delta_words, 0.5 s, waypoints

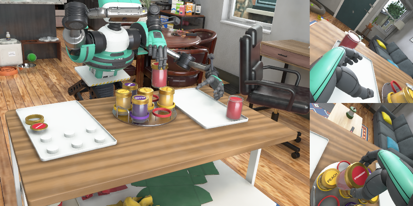R 40 356 1334, 0 100 -1, 22 -1 -98, 64, tips 16 8 125, 23 88 125, 6 87 125, -10 43 56, -22 41 51. L 272 494 1427, -66 24 -72, -74 1 68, 82, tips 15 2 124, 21 -95 126, 4 -96 125, -13 -96 122, -27 -94 107. Base. Camera 580, 2 37 93, 100 -6 0

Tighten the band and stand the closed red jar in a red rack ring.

R right 18 down 35 near 81 cw 4 close 15t500523497i499488500m500488498r500500500l501499501 L right 111 up 5 near 58 ccw 14 open 1t500500500i500500500m500500500r500500500l499498499 B500500500
